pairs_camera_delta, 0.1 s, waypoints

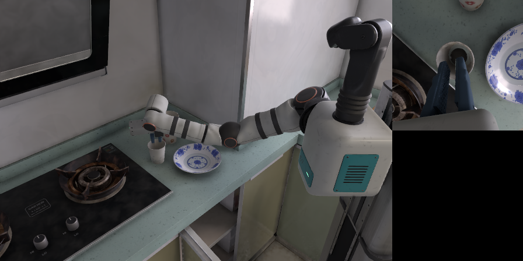R -149 32 1235, -8 55 83, 98 -13 18, 16. Camera 1620, -1 -83 -55

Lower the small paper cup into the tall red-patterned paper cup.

position x=+3 y=+18 z=+16 rotation rx=+0.7 ry=+0.0 rz=+0.2
